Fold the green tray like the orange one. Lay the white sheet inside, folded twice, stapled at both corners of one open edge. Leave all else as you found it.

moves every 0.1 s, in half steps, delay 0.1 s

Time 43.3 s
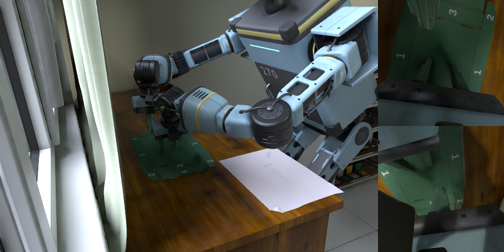C523 R463612508496600498407495465000e482570582 L474623497485590541594500535044e546577430

R587502535502500494500e496498544
R588502533503500493500e494488538
R588504533503500493500e494486532 Le500502500
R588508533503500493500e500498528
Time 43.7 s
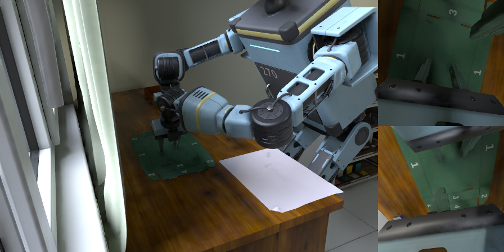C523 R482612516499600500406499465000e481569591 L474623497485590540594500535044e546577430

R586518533503500493500
R571542527503500493500
R553562518503500493500
R527560508
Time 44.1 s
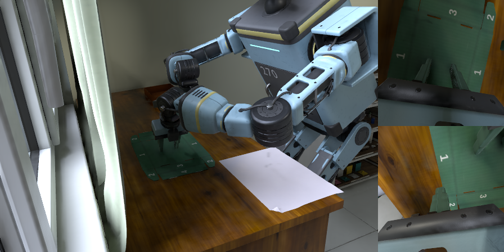C523 R499618522503600501406504465000e482572597 L474623497485590540594500535044e546576430

R506546502
R496526499
hold
R496510499
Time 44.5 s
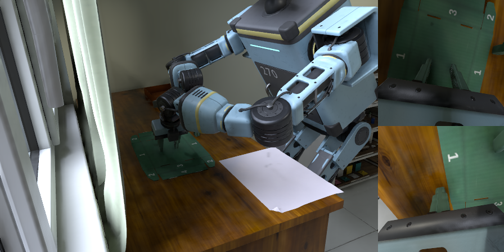C523 R501625523504600502406505465000e484577598 L474623497485590540594500535044e546576430

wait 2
R493504497501502498500
R489500496501504498500
R483500494
R485500494
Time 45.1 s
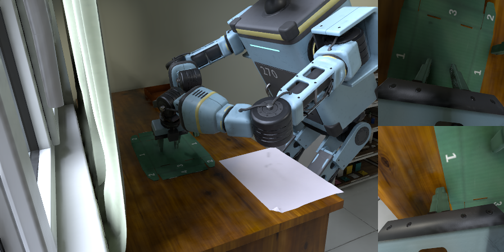C523 R500624522505600502406506466000e484577598 L474623497485590540594500535044e546576430

R489498496
R489498496
R489494496
R489492496
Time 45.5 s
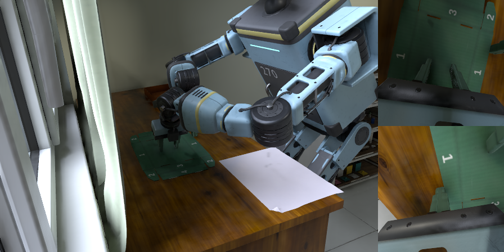C523 R499624522506600502406506466000e484576597 L474623497484590540593500535044e546576430

R491488495
R489484494
R486480492
R482478491
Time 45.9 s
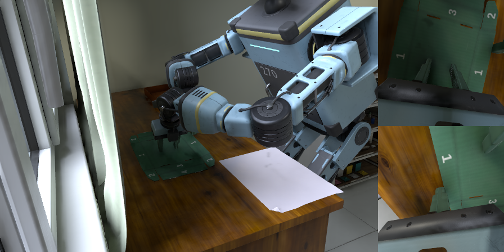C523 R498622522506600503406507466000e484575597 L474623497484590540593500536044e546576430

R478480490
R474482490
R478488491
R477490493
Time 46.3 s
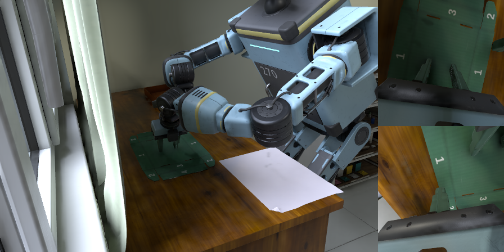C523 R494618520505600502406506467000e483573595 L474623497484590540593500536044e546576430

R481494495
R483498494
R479504492
R474510490
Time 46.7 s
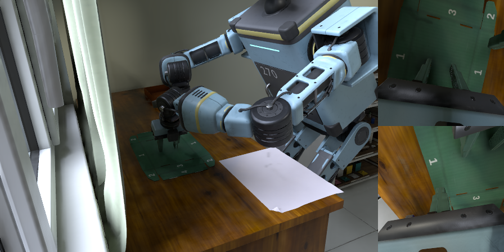C523 R490616519505600502406506467000e482571595 L474623497484590540593500536044e546576430

R473516492
R475518493
R475520493
R477520493
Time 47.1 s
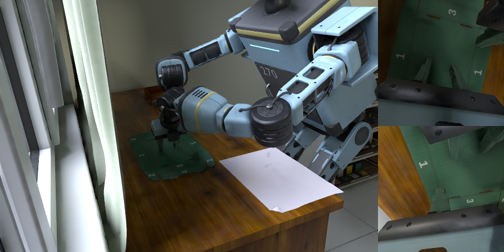C523 R485619517505600502406506467000e482572593 L474623497484590540593500536044e546576430

R481516493
R485512494
hold
R496496499
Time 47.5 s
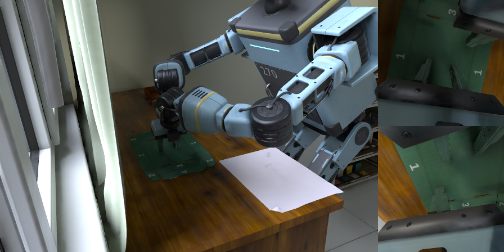C523 R482622516505600502406506467000e483573592 L474623497484590540593500536044e546576430

R498458499e490474498
R498424499
R498442499
R498480499
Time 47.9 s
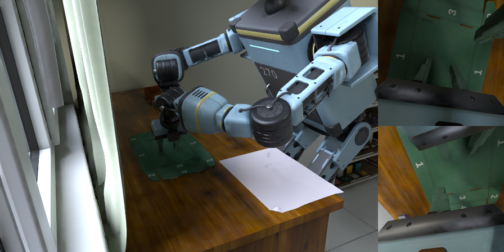C523 R482612516505600501406505467000e481568592 L474623497484590540593500536044e546576430

hold
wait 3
R496504499
hold
R496504500
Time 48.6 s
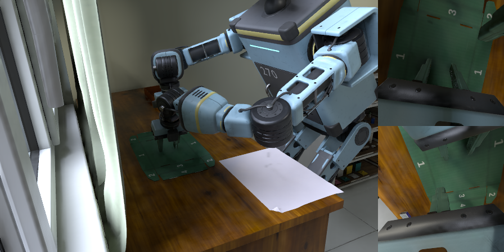C523 R482611516505600502406505467000e481567591 L474623497484590540593500536044e546576430

hold
hold
hold
R504512501499500502527
